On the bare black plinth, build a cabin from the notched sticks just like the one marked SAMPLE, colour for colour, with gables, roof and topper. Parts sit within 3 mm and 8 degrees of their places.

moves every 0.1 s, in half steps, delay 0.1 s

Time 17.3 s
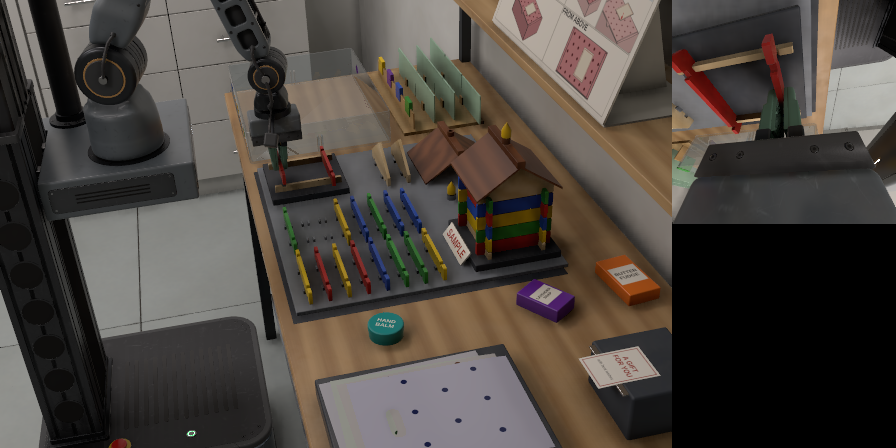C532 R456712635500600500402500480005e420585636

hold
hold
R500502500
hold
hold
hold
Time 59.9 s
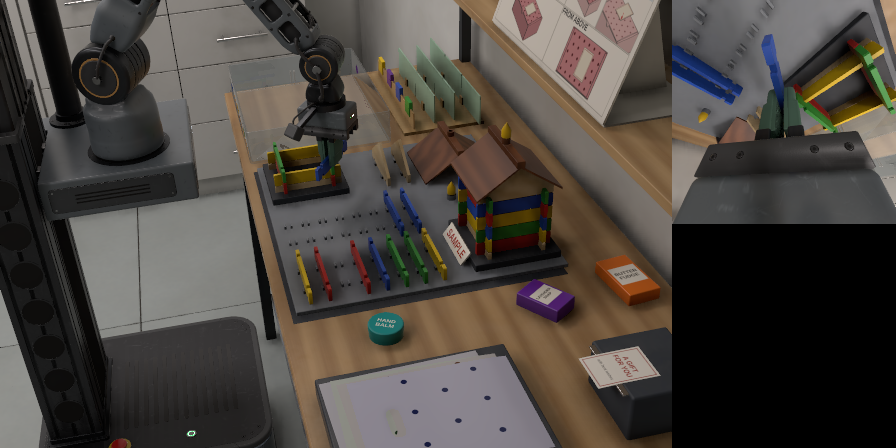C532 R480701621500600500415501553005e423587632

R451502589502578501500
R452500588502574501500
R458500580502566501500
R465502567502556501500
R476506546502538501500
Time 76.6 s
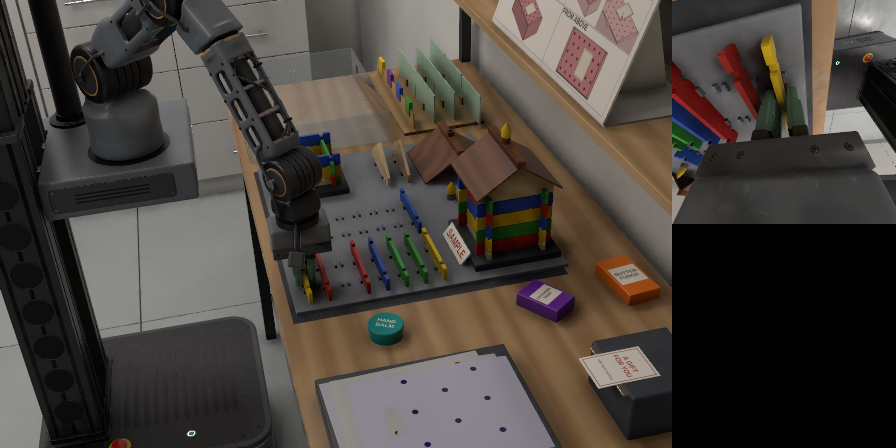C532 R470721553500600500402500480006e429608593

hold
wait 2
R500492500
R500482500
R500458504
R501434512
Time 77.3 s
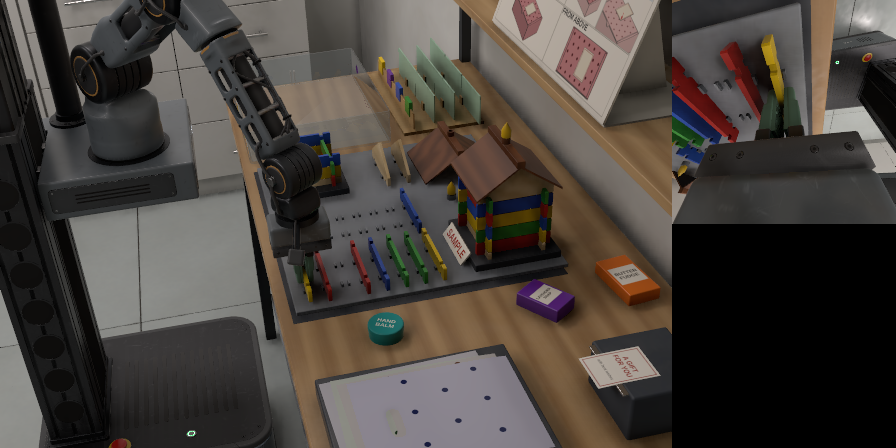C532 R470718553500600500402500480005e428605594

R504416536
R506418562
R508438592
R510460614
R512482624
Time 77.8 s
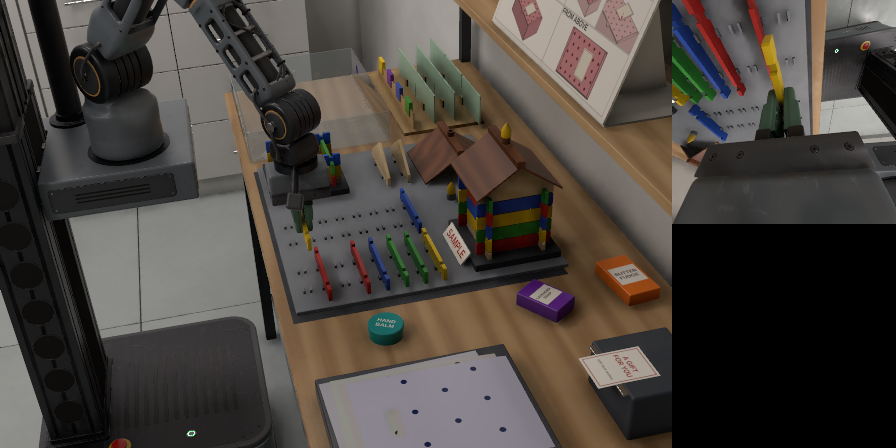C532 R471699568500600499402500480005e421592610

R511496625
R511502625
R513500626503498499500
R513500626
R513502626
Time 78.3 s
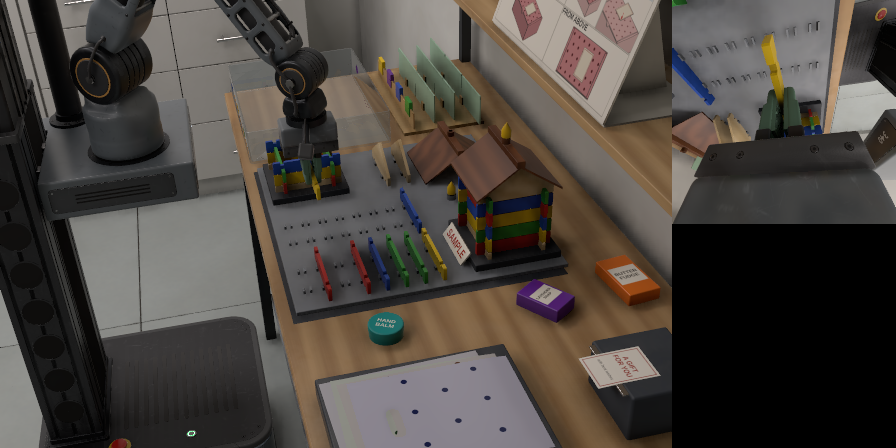C532 R475698602500600499402500480005e420586625

R511502625
R512502624
R511500612
R509502595
R506506562
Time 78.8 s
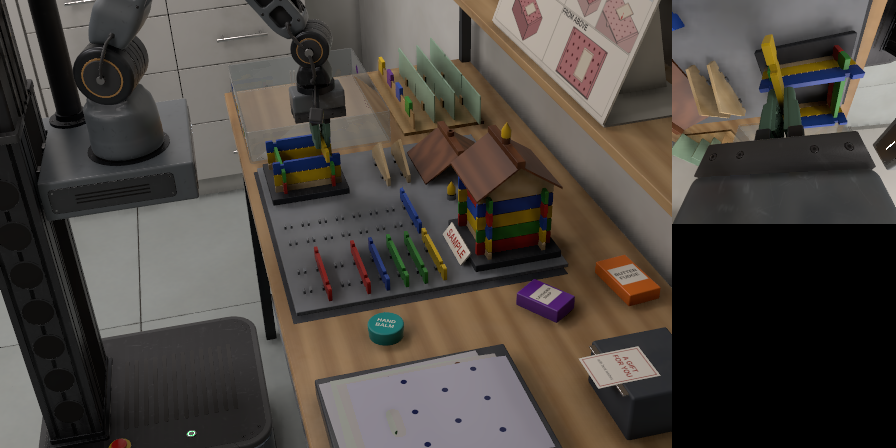C532 R478698633500600499402500479005e420585636

R504510531
R502510513
R502508505
hold
R501502498
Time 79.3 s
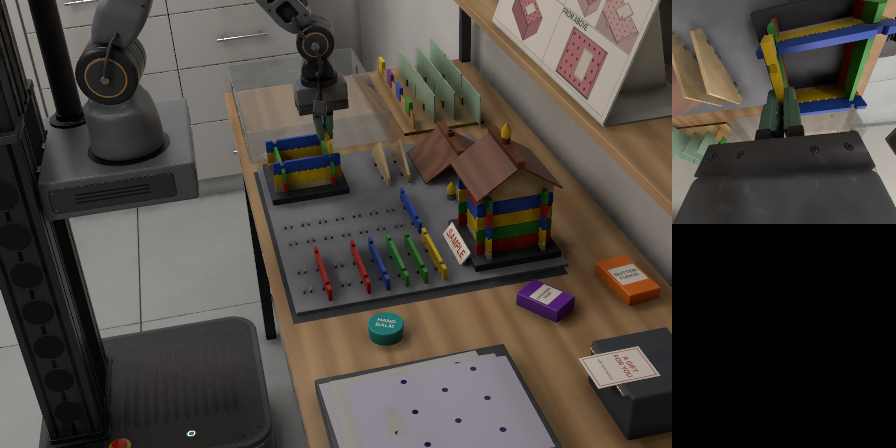C532 R479700640500600500402500479005e422586638

R501502498
hold
hold
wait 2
R500502500
R499506502
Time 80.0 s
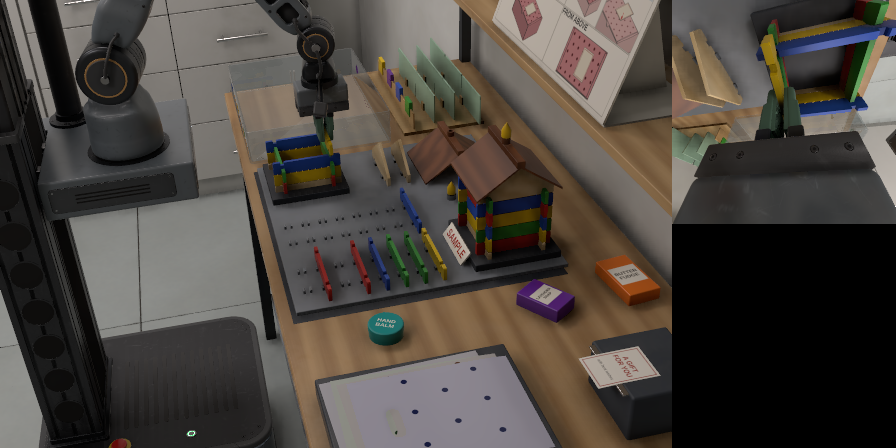C532 R479700640500600500402500479005e423587638

R499510502
R502512501
R502510501
R500510500
R498510499
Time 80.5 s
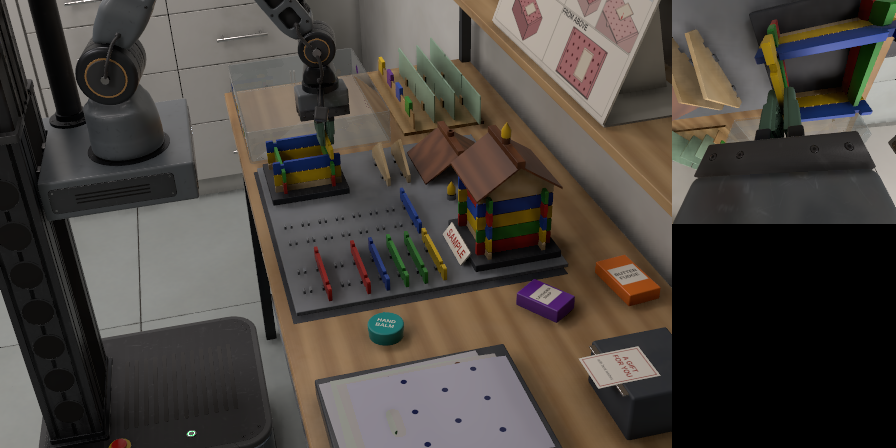C532 R479703640500600500402500479005e425588638

R500510500
R500508500
R500506500
hold
R500502500
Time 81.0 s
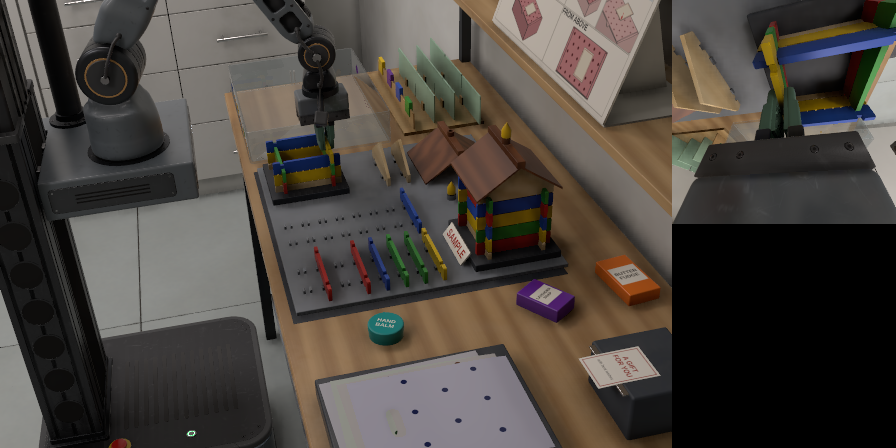C532 R479705640500600500402500479005e426589638

hold
hold
hold
R500502500502500501517
hold
hold
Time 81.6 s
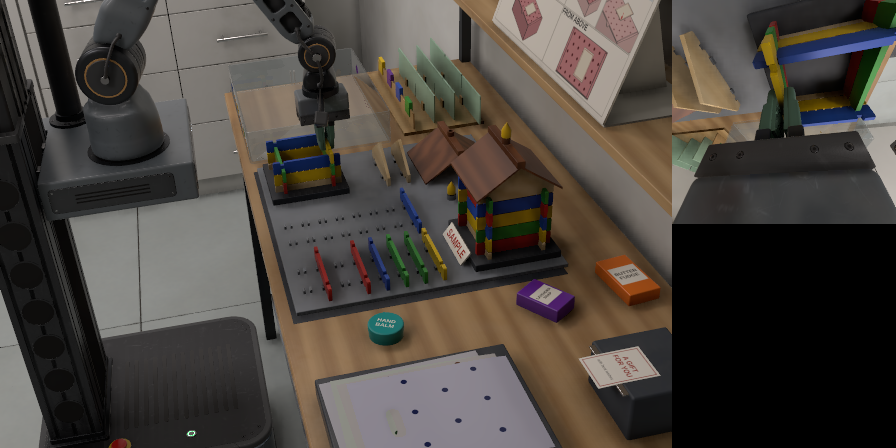C532 R479705640500600500402500480005e426589638

hold
hold
hold
hold
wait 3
R500490500
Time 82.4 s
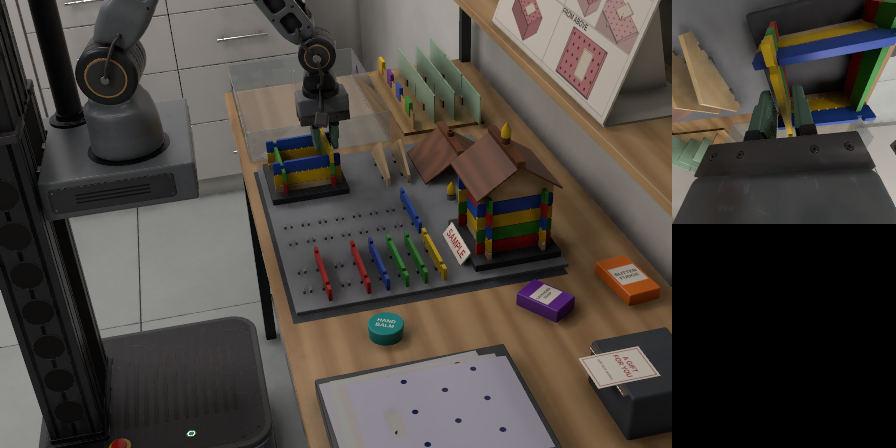C532 R479705640500600500402500479022e426589638

R501480498
R504466493
R509458482
R526468459
R541486436
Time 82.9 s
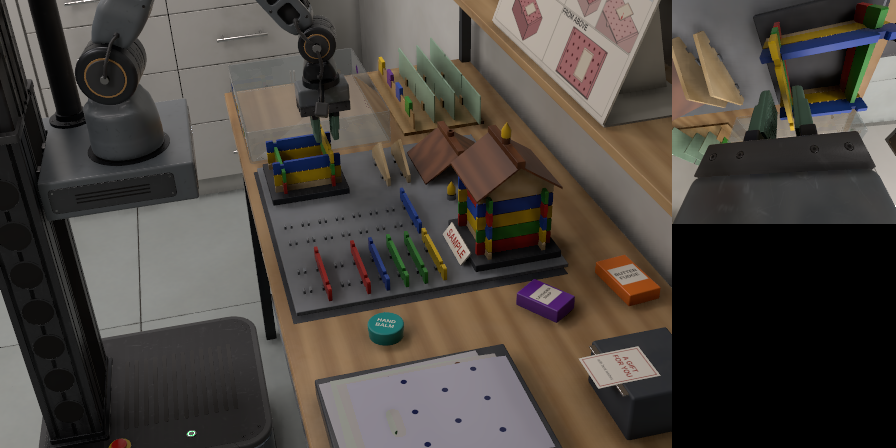C532 R480698637500600500402500479022e422586636

R555498413
R561500401
R563500398498500499500
R564500396
R564500396
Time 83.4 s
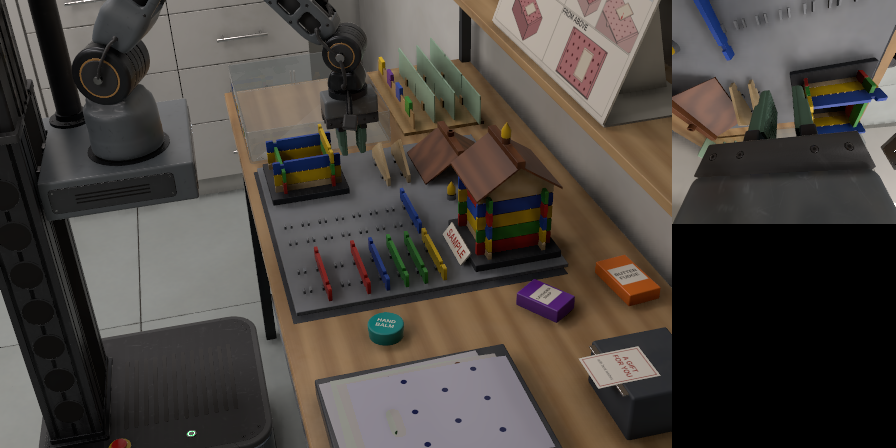C532 R496697612500600501402500479022e432594625

R564500396
R564502396
R563506398
R566522397
R566542397
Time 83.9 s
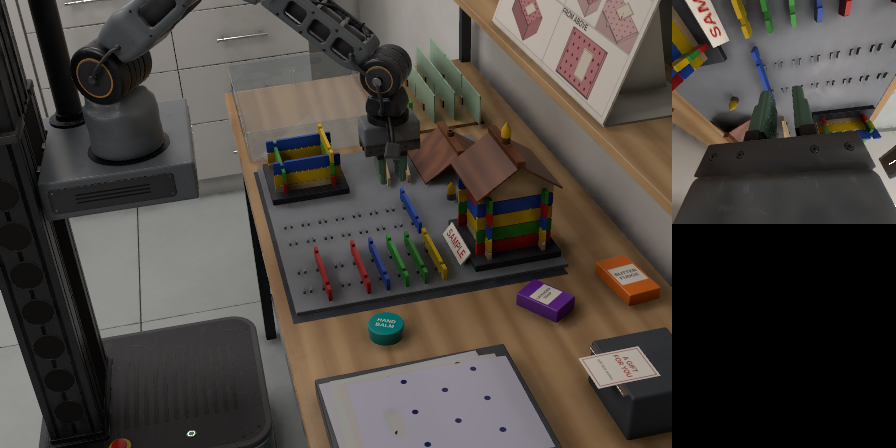C532 R512698584500600501402500479022e444611611

R557556408
R549558424
R533544450
R518526474
R508512493
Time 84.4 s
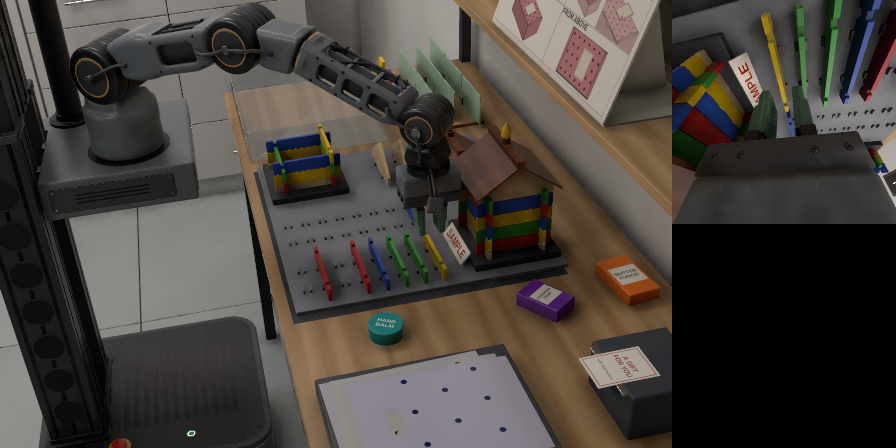C532 R524710564500600501402500480022e452637602

R503510499
R502508501
hold
hold
hold
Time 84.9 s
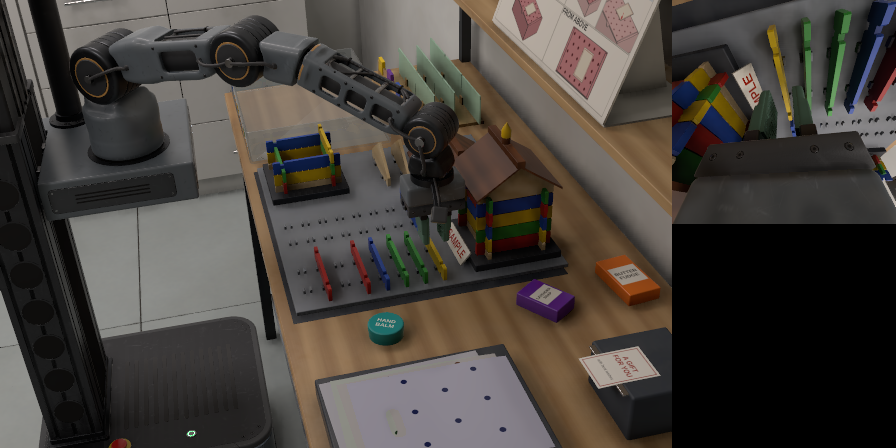C532 R525712564500600500402500480022e452638601

R500500500
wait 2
R500508500
R500518500
R500528500
R500532500
R500532500
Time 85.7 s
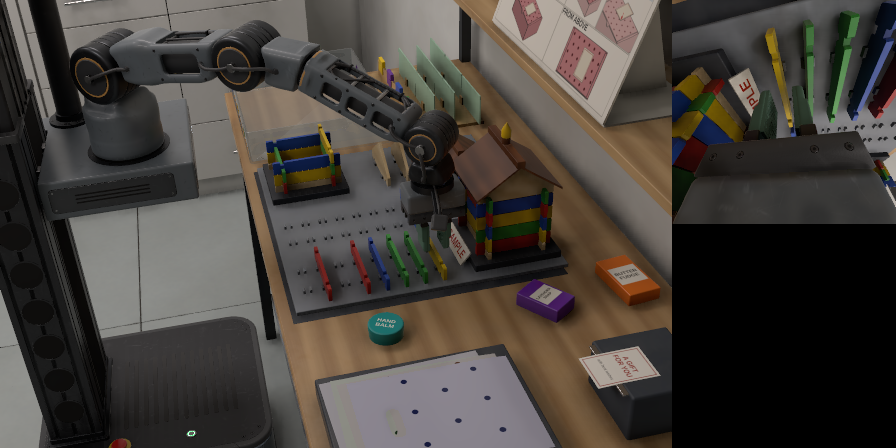C532 R525717564500600500402500480022e453642601

R500526500500500500478
R500514500
R500506500
R500502500
hold
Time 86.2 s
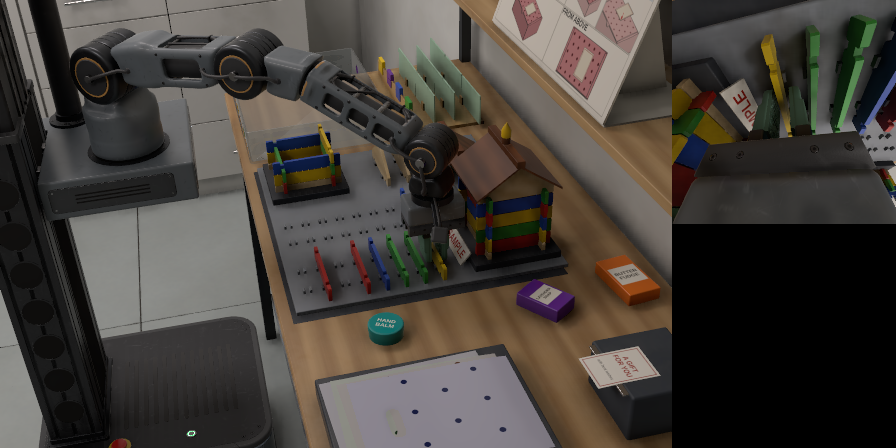C532 R525721564500600500402500480007e453644601

hold
hold
hold
R500494500
R499482502
R496456503
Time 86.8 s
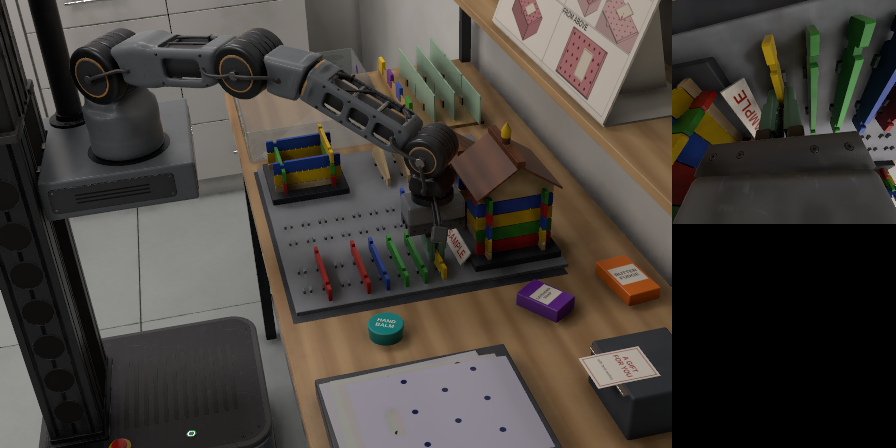C532 R525719564500600500402500480005e453643601

R491432509
R472414528
R451408551
R430424572
R415448584
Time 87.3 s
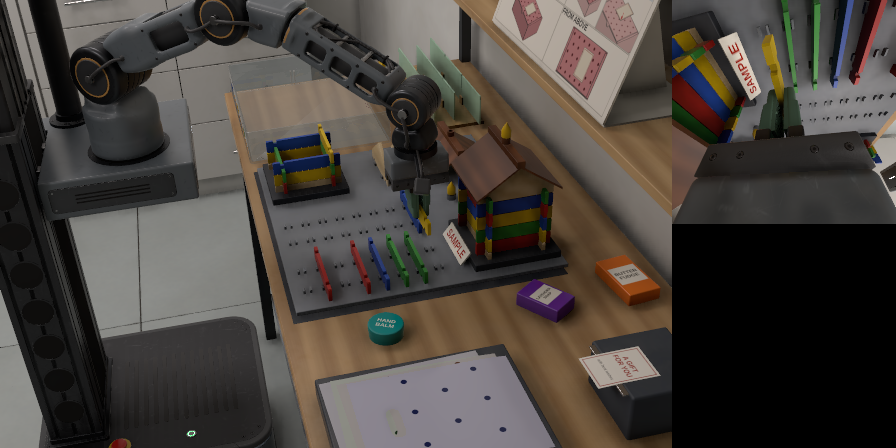C532 R515699574501600500402501480005e445614608

R406470593
R400486599
R399498601
R399502601
R401502602
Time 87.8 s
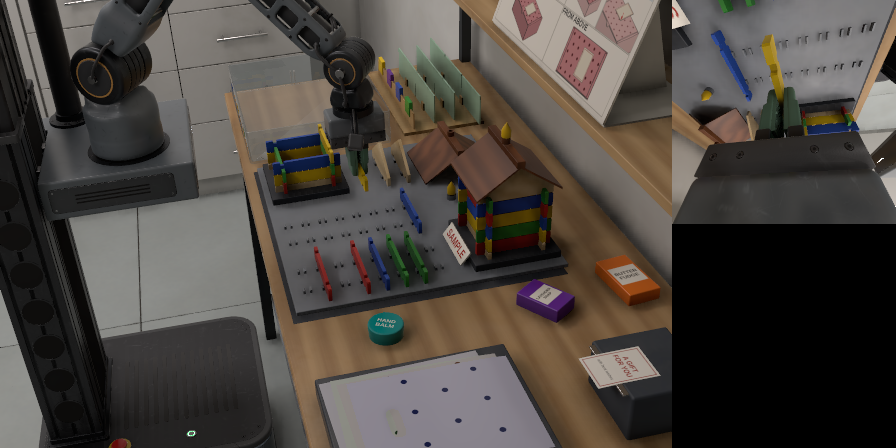C532 R489695600501600500402501479005e427591622

R401502602
R399502603
R400502599
R409508592
R421516581
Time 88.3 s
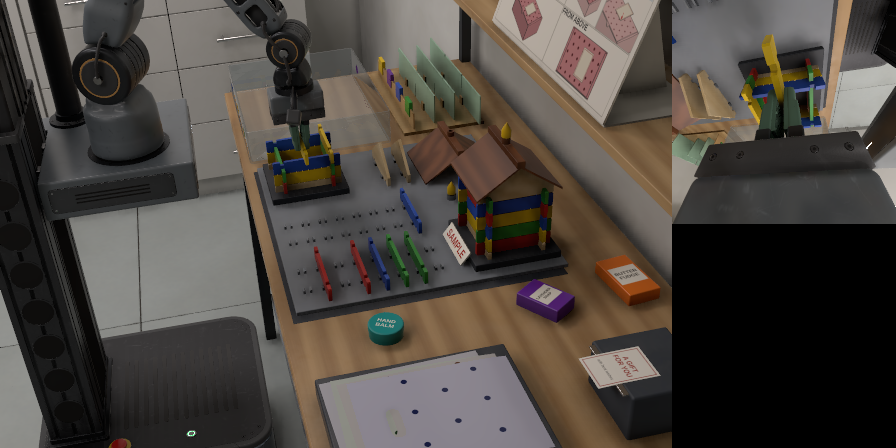C532 R464695627501600499402501479005e409581634

R446520555
R471520530
R489516512
R497512505
hold
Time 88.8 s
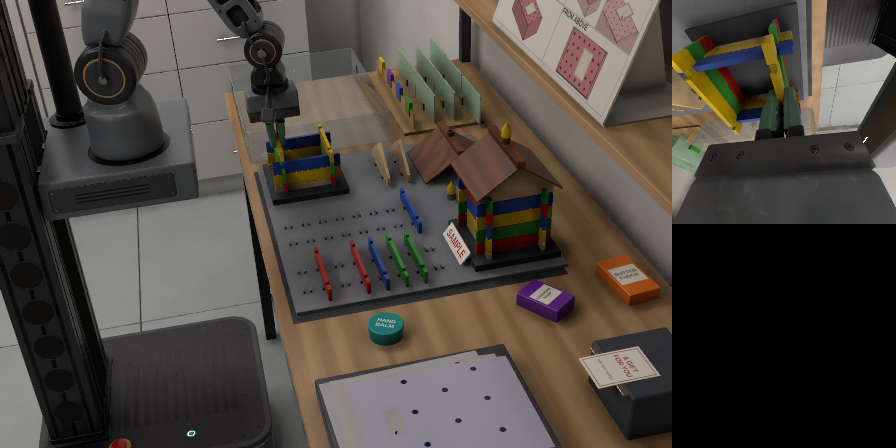C532 R456700635500600500402500479005e407580636

R500502500
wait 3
R500502500
hold
R500500500
hold
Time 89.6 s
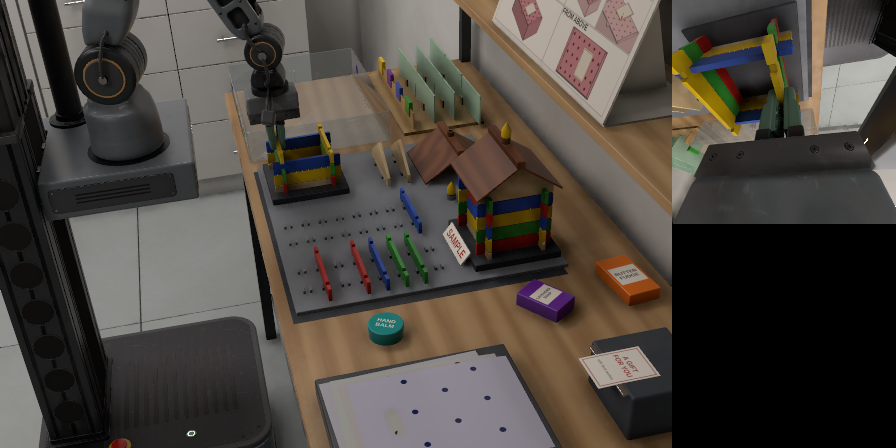C532 R456700635500600500402500479005e408580636

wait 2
R501504498
R501506498
R500508500
R500510500
R500510500
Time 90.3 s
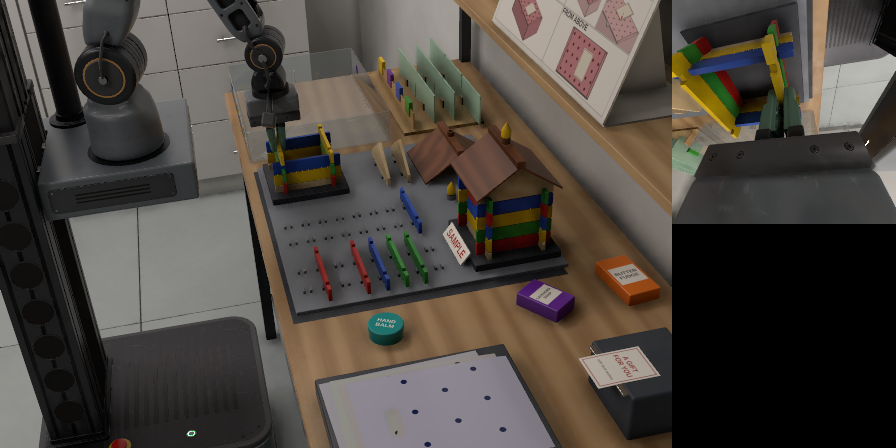C532 R456702635500600500402500479005e410581636

R500508500
R500508500
R500510500
R500508500
R498504499
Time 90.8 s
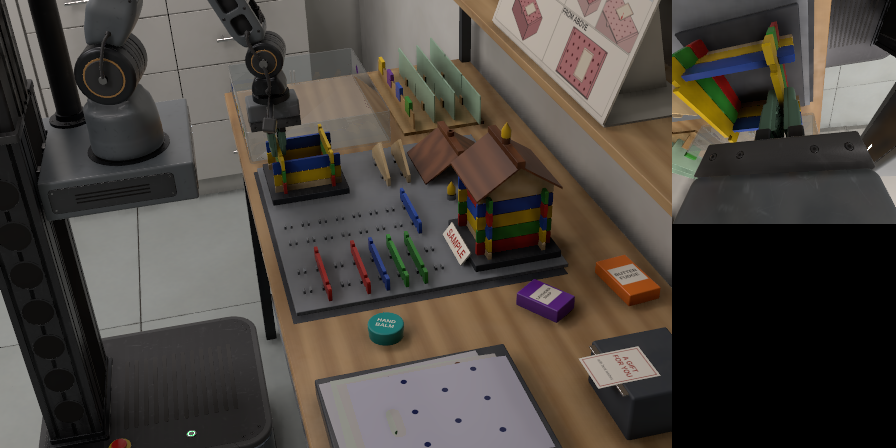C532 R456704635500600500402500479005e412582636

R498502499
hold
hold
R500502500500500500517
hold
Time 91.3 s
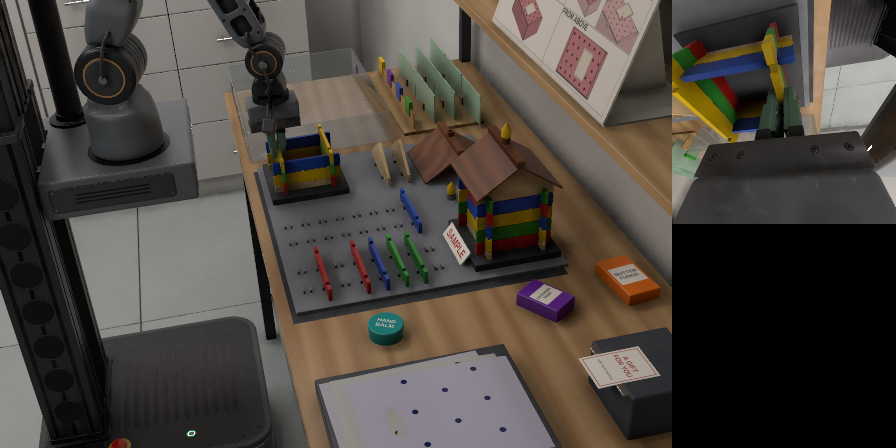C532 R456705635500600500402500479005e412582636

hold
hold
hold
hold
hold
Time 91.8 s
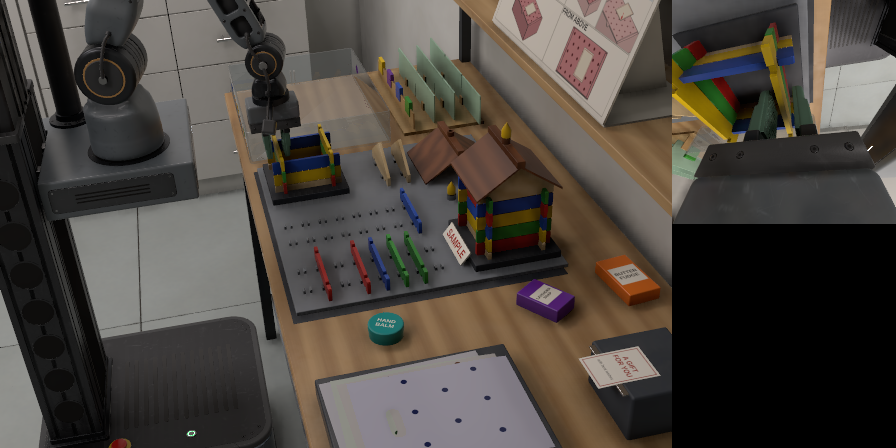C532 R456705635500600500402500479022e412582636

hold
R500490500
R501478498
R503466486
R511460467
R517470437
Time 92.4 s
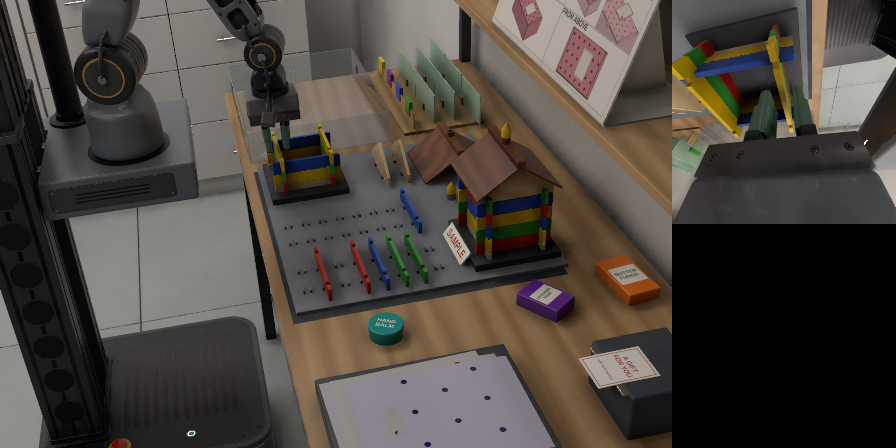C532 R457698631500600500402500479022e406580635

R526486408
R533498386
R536500376
R535500374
R535502374
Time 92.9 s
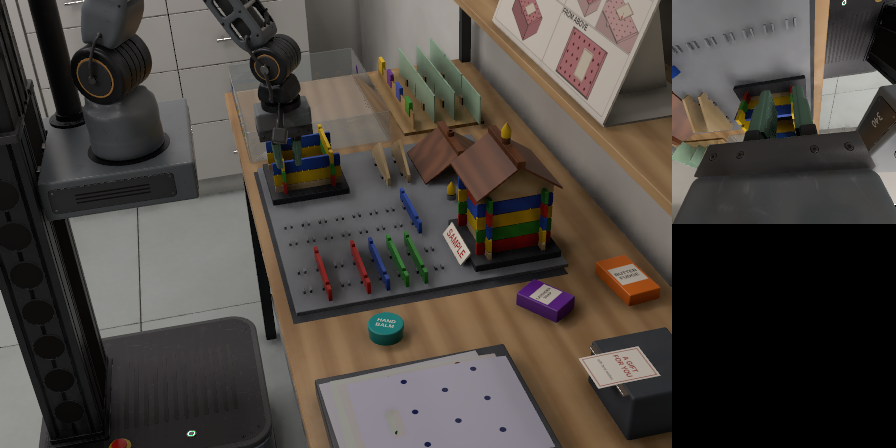C532 R465696602500600501402500480022e413583625

R536504372497500501500
R537508375
R537524375
R534542375
R530556387
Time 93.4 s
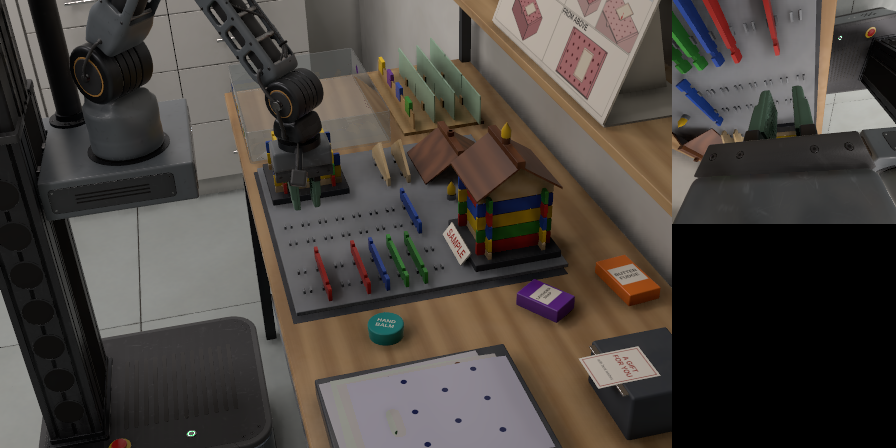C532 R474701569500600501402500480022e424594607

R527558406
R518544440
R510526469
R505514487
R502510496
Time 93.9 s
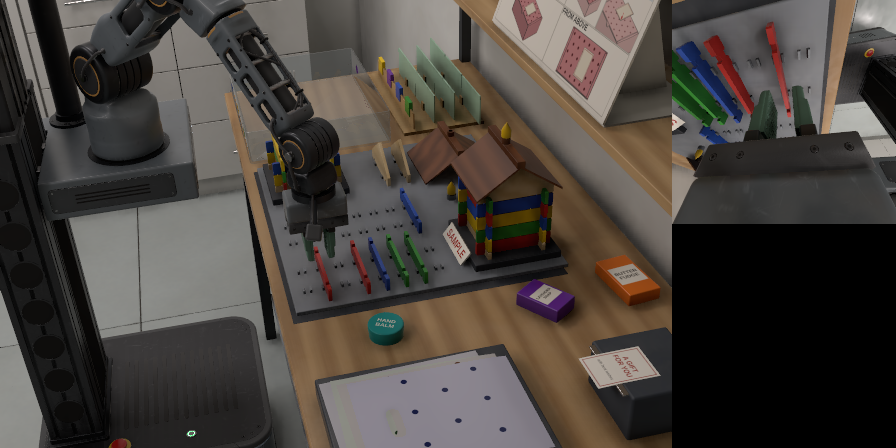C532 R477711554500600500402500480022e429605597

R502506501
R501504503
hold
R500502500
hold
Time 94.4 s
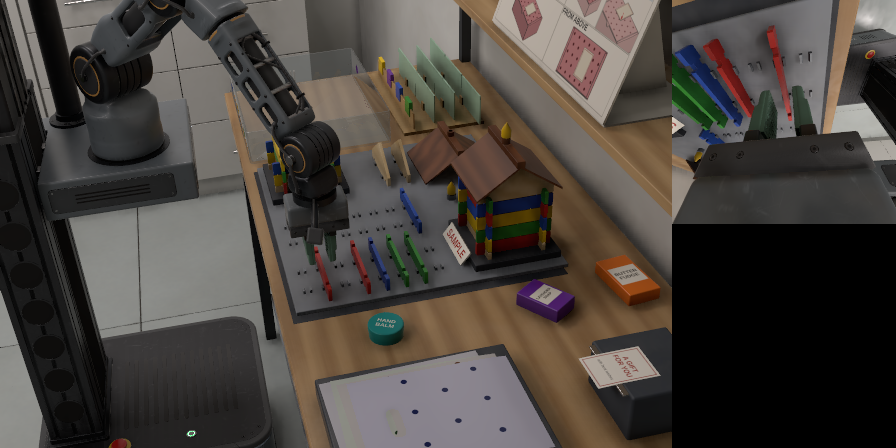C532 R478712554500600500402500480022e430606596

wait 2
R500508500
R500518500
R500526500
R502530501
R499530502
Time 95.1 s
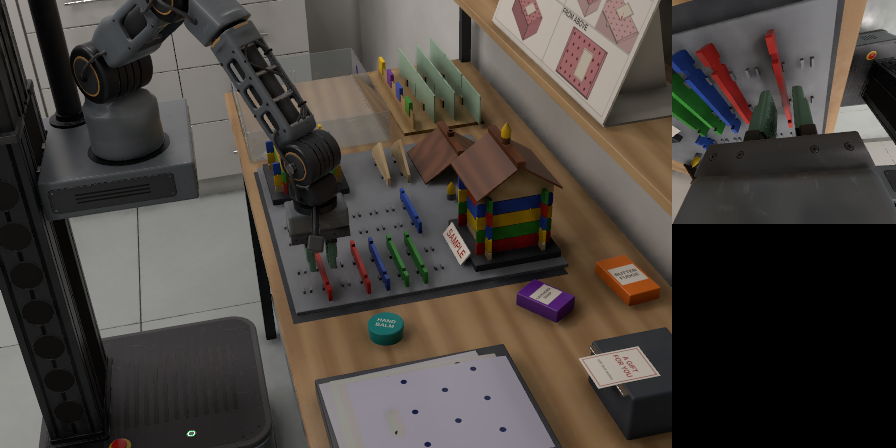C532 R478717554500600500402500480022e432609595

R499526502500500500478
R500516500
R500508500
R500502500
hold
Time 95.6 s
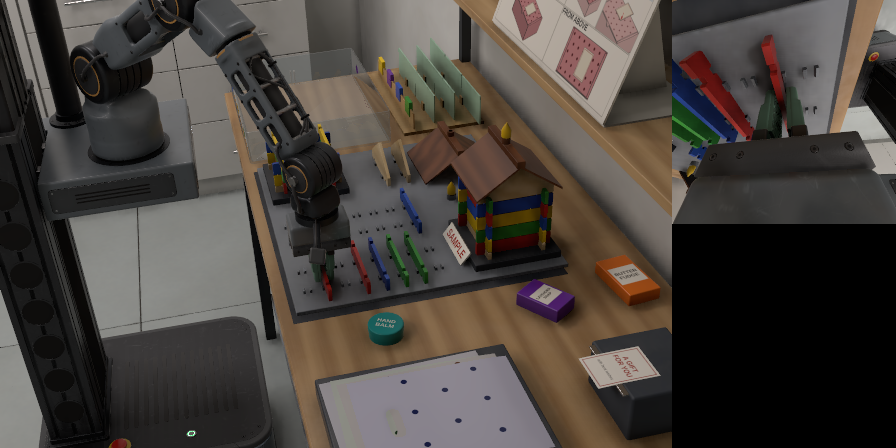C532 R478721554500600500402500480006e433611594

hold
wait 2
R500492500
R500482500
R499458502
R499434506500504500500
